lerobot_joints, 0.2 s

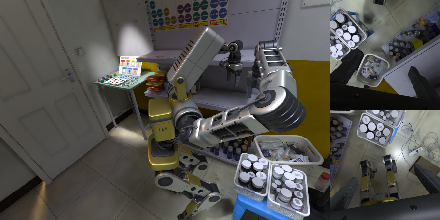R joints 140 37 -102 104 133 -99 66, 340 -135 1071, 0 0 -100, 0 -100 0, 110. L joints 132 47 -108 102 -60 98 -128, 401 209 1013, 0 0 -100, 1 100 0, 96. Torso joints 277. Base. Camera -39 -668 1448, -1 85 -53, 98 -9 -15
{"right_j1.pos": 140.3, "right_j2.pos": 37.3, "right_j3.pos": -102.1, "right_j4.pos": 104.0, "right_j5.pos": 132.9, "right_j6.pos": -99.4, "right_j7.pos": 66.0, "right_grip.pos": 100, "left_j1.pos": 132.1, "left_j2.pos": 46.5, "left_j3.pos": -107.9, "left_j4.pos": 101.8, "left_j5.pos": -59.7, "left_j6.pos": 97.9, "left_j7.pos": -127.7, "left_grip.pos": 87, "t1.pos": 277.0, "forward.pos": 0.0, "left.pos": 0.0, "turn_left.pos": 0.0}

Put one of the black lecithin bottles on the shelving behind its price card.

{"right_j1.pos": 140.3, "right_j2.pos": 37.3, "right_j3.pos": -102.1, "right_j4.pos": 104.1, "right_j5.pos": 132.9, "right_j6.pos": -99.4, "right_j7.pos": 66.0, "right_grip.pos": 100, "left_j1.pos": 127.6, "left_j2.pos": 43.9, "left_j3.pos": -110.3, "left_j4.pos": 106.3, "left_j5.pos": -62.8, "left_j6.pos": 89.7, "left_j7.pos": -123.7, "left_grip.pos": 64, "t1.pos": 277.2, "forward.pos": 0.0, "left.pos": 0.0, "turn_left.pos": 0.0}
